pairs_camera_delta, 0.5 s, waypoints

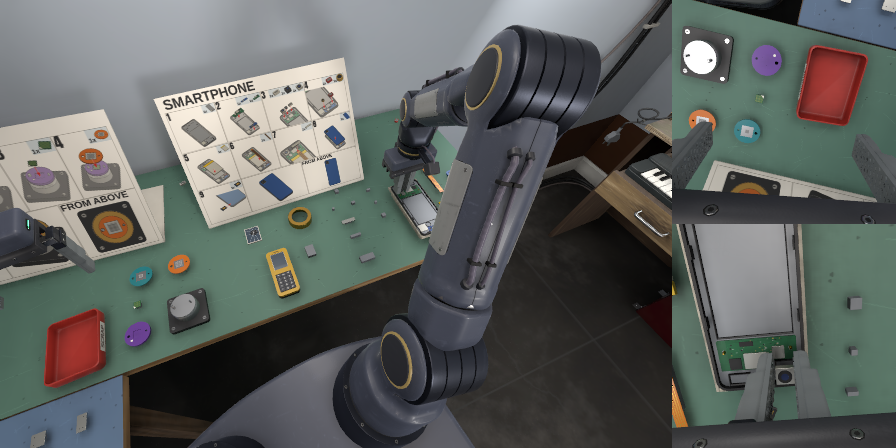R 165 -93 791, -1 58 81, -93 30 -22, 14. L -431 85 461, 0 58 81, -87 40 -29, 110. Base. Camera 638, 0 -58 -82

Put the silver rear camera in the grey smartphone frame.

R: position x=-1 y=+2 z=+1 grip=-4 | L: position x=+0 y=+0 z=+0 rotation rx=+0.1 ry=+0.0 rz=+0.0
